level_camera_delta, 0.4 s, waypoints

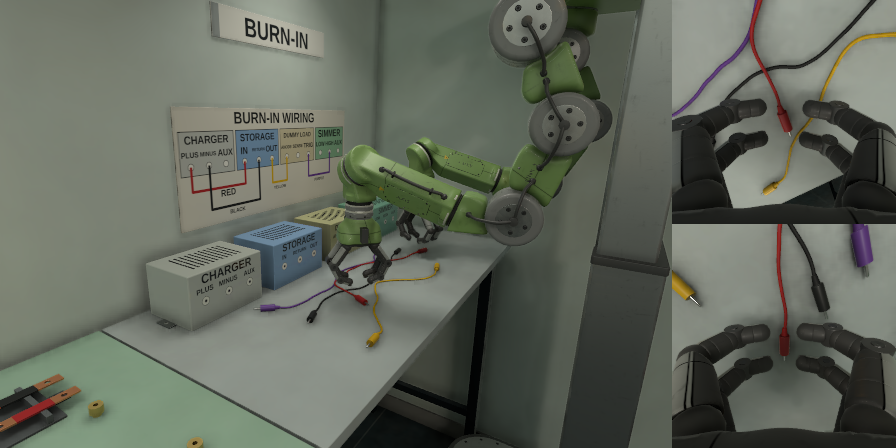R 243 356 1164, 1 100 0, -64 0 77, 23, tips 18 -20 130, 18 20 130, -18 20 130, -18 -20 130. L 51 357 855, 0 100 0, 97 0 22, 32, tips 18 24 131, 18 -24 131, -18 -24 131, -18 24 131. Base. Camera 397, 0 25 97, 100 -1 0

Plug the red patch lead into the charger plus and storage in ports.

R498543499500503501501t500499500i500501500m500501500r500499500 L499541500500500501501t500500500i500500500m500500500r500500500 B500500500
